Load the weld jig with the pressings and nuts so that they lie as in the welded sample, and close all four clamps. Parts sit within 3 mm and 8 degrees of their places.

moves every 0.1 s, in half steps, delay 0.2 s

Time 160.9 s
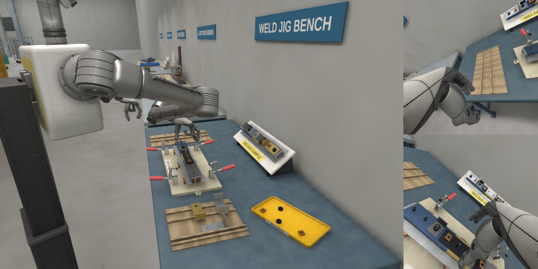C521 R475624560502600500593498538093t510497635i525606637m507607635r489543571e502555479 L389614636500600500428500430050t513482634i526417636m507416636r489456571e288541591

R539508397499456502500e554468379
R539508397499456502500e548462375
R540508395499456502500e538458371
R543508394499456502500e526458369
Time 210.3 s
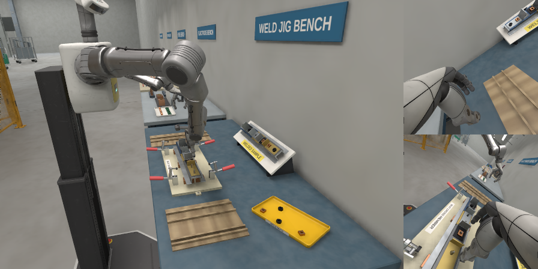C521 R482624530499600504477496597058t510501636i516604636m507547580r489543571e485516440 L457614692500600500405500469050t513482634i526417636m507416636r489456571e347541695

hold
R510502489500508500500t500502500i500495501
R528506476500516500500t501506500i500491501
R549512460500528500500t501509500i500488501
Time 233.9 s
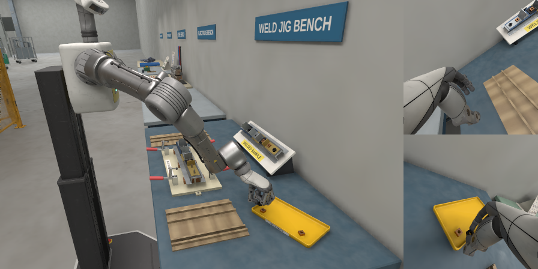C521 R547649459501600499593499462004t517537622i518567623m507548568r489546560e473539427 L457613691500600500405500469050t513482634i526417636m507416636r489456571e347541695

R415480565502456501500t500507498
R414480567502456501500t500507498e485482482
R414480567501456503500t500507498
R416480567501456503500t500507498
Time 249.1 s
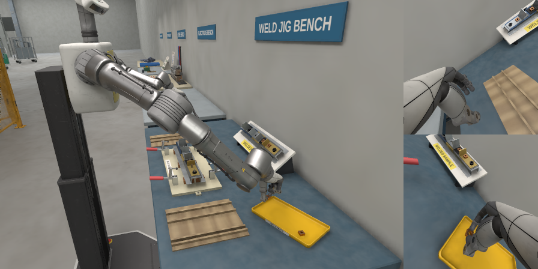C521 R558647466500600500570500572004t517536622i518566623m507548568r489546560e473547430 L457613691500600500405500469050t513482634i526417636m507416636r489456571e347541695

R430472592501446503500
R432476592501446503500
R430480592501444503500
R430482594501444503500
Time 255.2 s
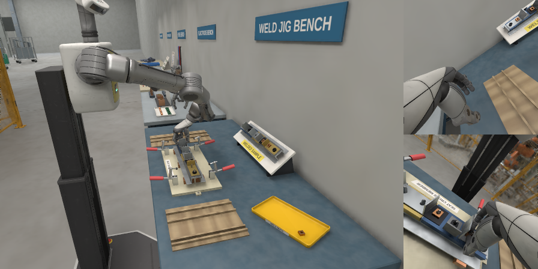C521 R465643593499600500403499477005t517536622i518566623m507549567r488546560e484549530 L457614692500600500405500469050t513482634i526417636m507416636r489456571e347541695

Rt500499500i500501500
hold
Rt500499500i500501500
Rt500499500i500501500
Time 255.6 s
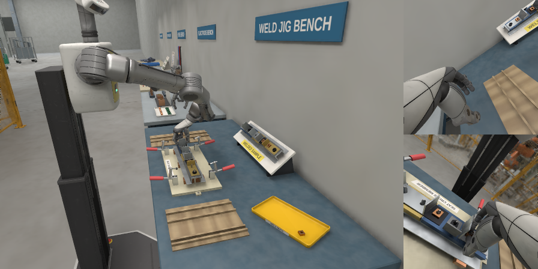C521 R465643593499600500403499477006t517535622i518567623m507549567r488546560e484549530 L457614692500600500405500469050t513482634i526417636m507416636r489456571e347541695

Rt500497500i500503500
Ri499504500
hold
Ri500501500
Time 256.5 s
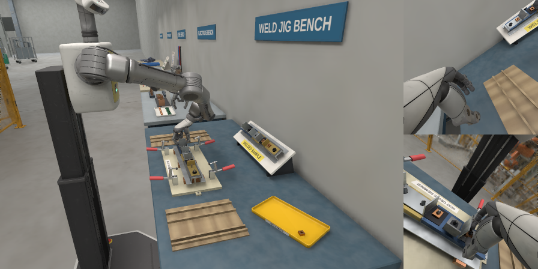C521 R465641593499600500403499477012t517532622i518571623m507549567r488546560e485548530 L457614692500600500405500469050t513482634i526417636m507416636r489456571e347541695

R499430497m500499508r501498507
R499444497499500502500
R499466497i500501500m499500504r500500503
hold
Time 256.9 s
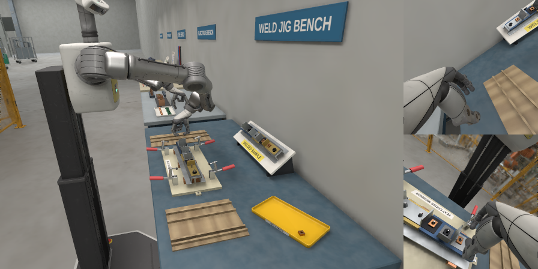C521 R465628593500600501403500477011t516531622i518571623m507547576r489543568e489537528 L457614692500600500405500469050t513482634i526417636m507416636r489456571e347541695

hold
Rr500500501
hold
B500495502
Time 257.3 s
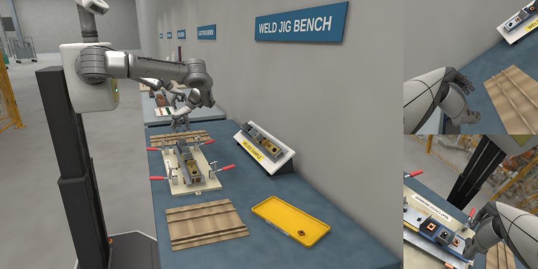C521 R465624593499600500403499477012t516531622i518572623m506547580r490543571e489535527 L457614692500600500405500469050t513482634i526417636m507416636r489456571e347541695

B500486504
B500476507
B500467510
B500458513
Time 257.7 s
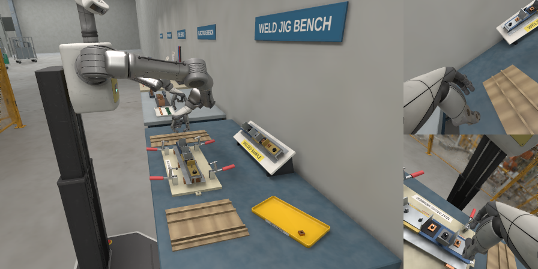C521 R465624591499600500403499477012t516531622i518572623m506547580r490543571e490535525 L457614690500600499405500468050t513482634i526417636m507416636r489456571e347541692

B500449515
R499498497 B500443517
B500438519
B500433520
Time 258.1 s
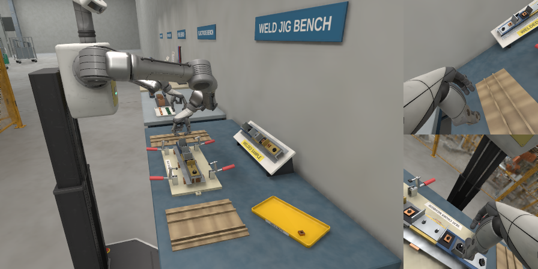C521 R468624575499600500404499473012t516531622i518572623m506547580r490543571e495535513 L456614674500600500407500464050t513482634i526417636m507416636r489456571e346541675

B501430521
B501429522
B501430521
B500431521
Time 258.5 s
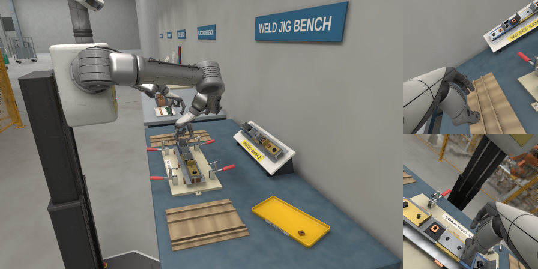C521 R473624554499600500406499467012t516531622i518572623m506547580r490543571e503535494 L454614651500600500409500459050t513482634i526417636m507416636r489456571e345541647

B500434520
B500439518
B500446516
B500453515
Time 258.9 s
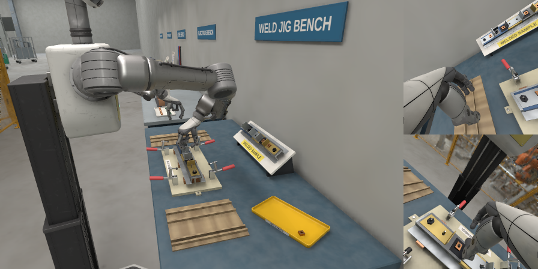C521 R479624533499600500408499461012t516531622i518572623m506547580r490543571e513535475 L455614629500600500412500453050t513482634i526417636m507416636r489456571e345541617

B500461512
B500470509
B500480506
B500490503
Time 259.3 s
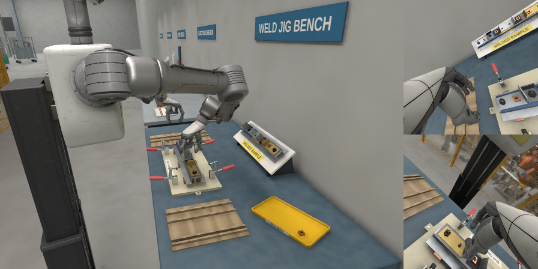C521 R484624519499600500409499458012t516531622i518572623m506547580r490543571e520535462 L456613614500600500414500450050t513482634i526417636m507416636r489456571e347541597

hold
hold
hold
hold
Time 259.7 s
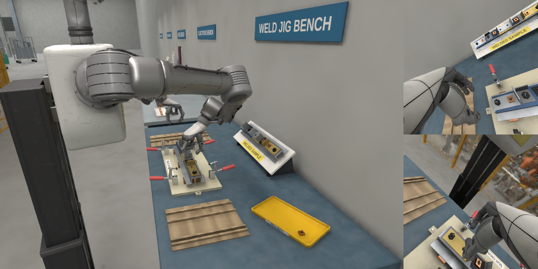C521 R485624517499600500410499457012t516531622i518572623m506547580r490543571e522535458 L456614611500600500414500449050t513482634i526417636m507416636r489456571e348541591

hold
R512500483500506500500t500499500
R525504473500514500500
R546510455500526500500
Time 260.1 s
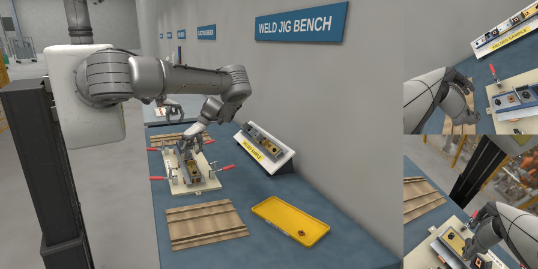C521 R485624516499600500410499457012t516531622i518572623m506547580r490543571e522535458 L456614611500600500414500449050t513482634i526417636m507416636r489456571e348541591

R562516440500534500500
R575518427500540500500
R579518422500544500500
R582518421502546501500
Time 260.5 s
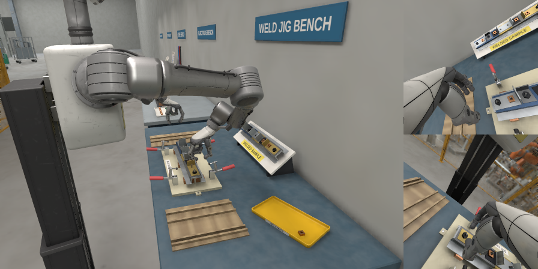C521 R496626507499600500403499476013t516530622i518572623m506547580r490543571e530535446 L456614611500600500414500449050t513482634i526417636m507416636r489456571e348541591

R579518422502544501500
R581518423500544500500
R581518423500544500500
R581520423500544500500
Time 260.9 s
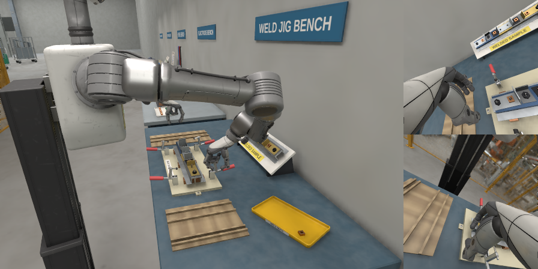C521 R513631491499600501400499509013t516530622i518572623m506547580r490543571e538536422 L456614611500600500414500449050t513482634i526417636m507416636r489456571e348541591

R579520422500544500500
R581518423499544497500
R581518423501544498500
R581520423501544498500
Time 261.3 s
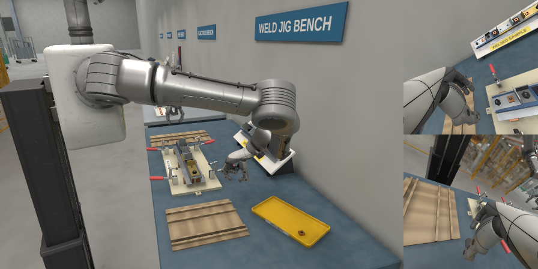C521 R530635475499600501409499541013t516530622i518572623m506547580r490543571e540538401 L456614611500600500414500449050t513482634i526417636m507416636r489456571e348541591

R579520422500544500500
R581518423500546500500
R581520423501546498500e484510443
R581520423499544497500
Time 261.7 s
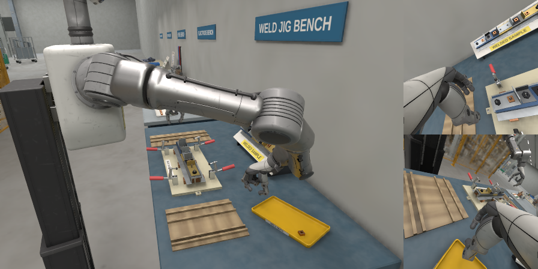C521 R548639459499600500427499568013t516530622i518572623m506547580r490543571e538540384 L456614611500600500414500449050t513482634i526417636m507416636r489456571e348541591

R581518423499544497500
R579520424501544498500
R578520426501544498500
R569520434501538498500
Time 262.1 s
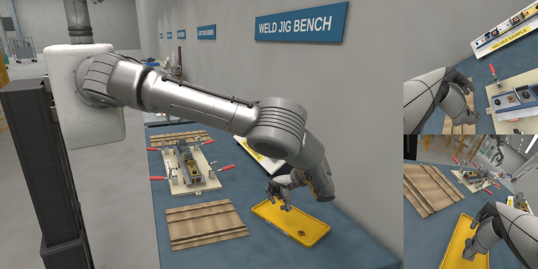C521 R565643443500600500453500588013t516530622i518572623m506547580r490543571e534542373 L456614611500600500414500449050t513482634i526417636m507416636r489456571e348541591

R558520447501532498500
R538522465499522497500
R522520480499512497500
R507512492501506498500
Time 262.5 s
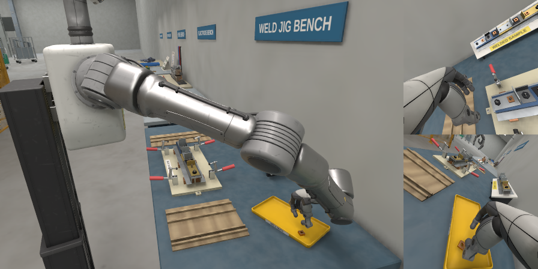C521 R579648430500600500477500597013t516530622i518572623m506547580r490543571e531548367 L456613611500600500414500449050t513482634i526417636m507416636r489456571e348541591

hold
hold
R498498499
hold
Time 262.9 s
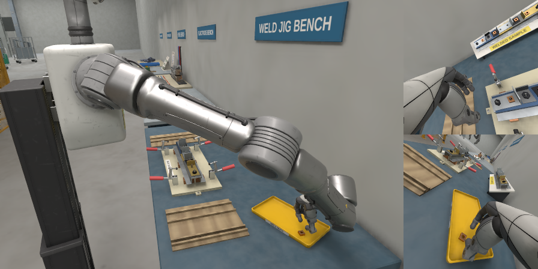C521 R581650428500600500481500598013t516530622i518572623m506547580r490543571e530551367 L456614611500600500414500449050t513482634i526417636m507416636r489456571e348541591

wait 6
R497498501
hold
hold
hold
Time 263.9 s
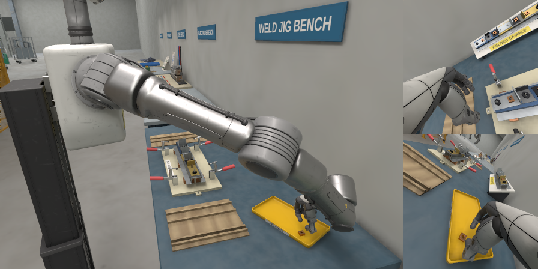C521 R581650428500600500481500598013t516530622i518572623m506547580r490543571e530551367 L456614611500600500414500449050t513482634i526417636m507416636r489456571e348541591

R496518501
R495536502499502502500
R495542502
R497534501
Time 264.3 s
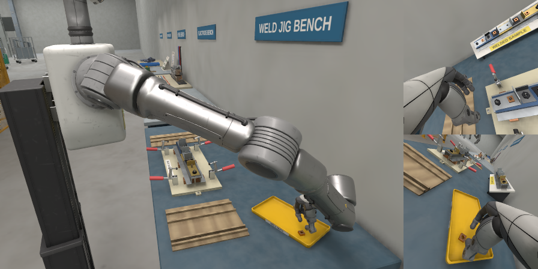C521 R581652429501600500481500598013t516530622i518572623m506547580r490543571e530552368 L456614611500600500414500449050t513482634i526417636m507416636r489456571e348541591

R498524499
R496516499
hold
Ri499501501
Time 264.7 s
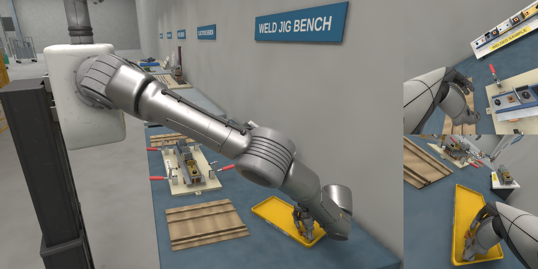C521 R581660429499600500482500598013t516530622i518572623m506547580r490543571e529558372 L456614611500600500414500449050t513482634i526417636m507416636r489456571e348541591

hold
Rt501503500i500498501
R499502497t501504500i500497501
Ri500497501
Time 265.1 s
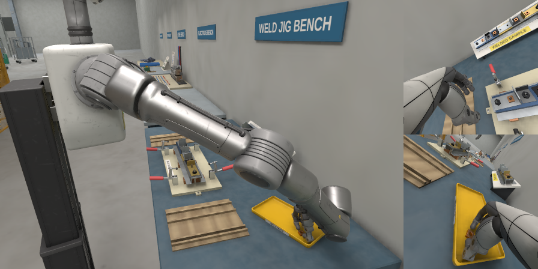C521 R580660429500600500482500598012t516530622i518571623m506547580r490543571e529559372 L456614611500600500414500449050t513482634i526417636m507416636r489456571e348541591

Rt500504501i500496501
Rt500504501i500496501
Rt501504500i501496500 L499498497
R497504497498500499500t500501499i500500501
